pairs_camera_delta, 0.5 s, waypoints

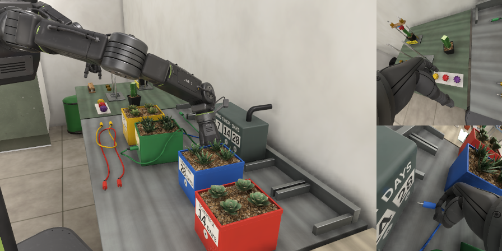R 91 95 941, 13 77 62, 16 60 -78, 0, tips 13 31 90, 16 44 91, 5 37 53, -9 35 47, -18 35 43. L -433 -224 1320, -1 100 9, -44 7 -90, 53, tips 12 5 105, 12 -84 105, 5 -37 63, -8 -34 55, -18 -33 50. Base. Camera 1300, 1 -92 -38

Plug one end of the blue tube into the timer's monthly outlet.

R: position x=+13 y=-3 z=+5 rotation rx=-0.6 ry=+8.0 rz=+1.0 grip=+1 thumb thumb_x=+7 thumb_y=+26 thumb_z=-22 index index_x=+7 index_y=-24 index_z=-23 middle middle_x=+0 middle_y=+0 middle_z=+0 ring ring_x=+0 ring_y=-1 ring_z=+1 little little_x=+1 little_y=-1 little_z=+1 | L: position x=+0 y=+0 z=+0 rotation rx=-0.2 ry=+0.0 rz=-0.2 grip=-1 thumb thumb_x=+0 thumb_y=+0 thumb_z=+0 index index_x=+0 index_y=+0 index_z=+0 middle middle_x=+0 middle_y=+0 middle_z=+0 little little_x=+0 little_y=+0 little_z=+0 | base forward=+0 left=+0 turn_left=+0.0
